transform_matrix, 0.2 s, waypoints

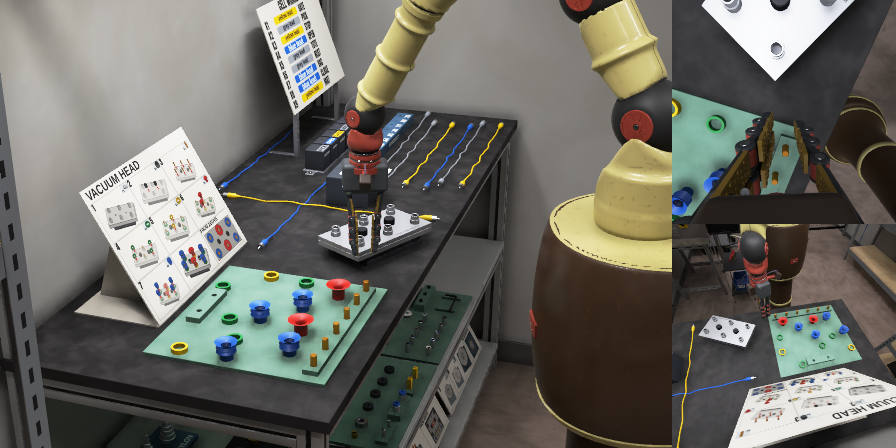R 494 -370 97, 0 0 -100, -100 -5 0, 26. Camera 510 1630 1006, 2 -92 -40, -100 -2 -1
matrix: 0.047 -0.999 -0.001 0.494 -0.999 -0.047 -0.004 -0.370 0.004 0.001 -1.000 0.097; gripper: 0.026

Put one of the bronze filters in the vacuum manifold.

matrix: 0.335 -0.942 -0.001 0.491 -0.942 -0.335 -0.006 -0.321 0.005 0.003 -1.000 0.084
